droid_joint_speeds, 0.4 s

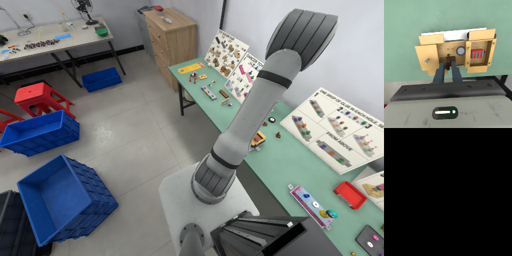R joints 63 31 124 0 25 22, 257 -384 92, 0 -1 -100, -100 -9 0, 17. Torso joints 537. Base. Camera -12 120 757, 51 -24 -83, -42 -91 0

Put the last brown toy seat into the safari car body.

[0.30, -0.07, -0.36, 0.01, 0.42, -0.74, 0.74, 0.000, 0.000, 0.000, 0.000]
